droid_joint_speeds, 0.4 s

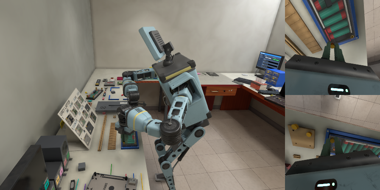R joints 108 -2 -98 99 80 -83 -105, 358 97 847, 1 1 -100, -44 90 1, 14. L joints 82 65 -66 119 74 -90 105, 421 323 848, 0 1 -100, -81 59 0, 14. Torso joints 412. Base. Camera 418 1198 1530, -10 -92 -39, -99 10 4

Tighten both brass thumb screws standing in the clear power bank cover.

[-0.10, 0.01, 0.11, 0.00, -0.10, -0.12, 2.12, 0.92, 0.16, 0.02, -0.18, 0.00, 0.04, 0.05, -2.13, 0.92, -0.003, 0.000, 0.000, 0.000]
